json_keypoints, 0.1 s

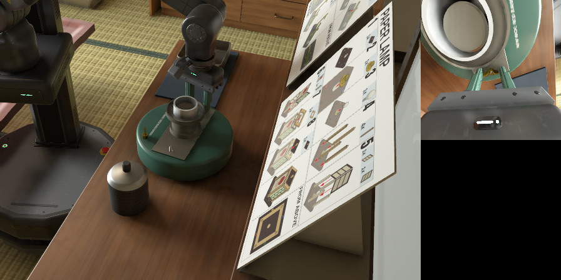R 325 568 81, 0 0 -100, -55 -84 0, 39. Camera 1293 582 849, -74 2 -68, -2 100 5
{"arm": {"points": [325.4, 568.5, 200.7, 341.4, 593.0, 80.6, 309.2, 543.8, 80.7]}}

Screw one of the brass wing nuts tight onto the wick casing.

{"arm": {"points": [325.4, 568.6, 200.5, 336.9, 587.1, 80.5, 313.8, 549.8, 80.6]}}
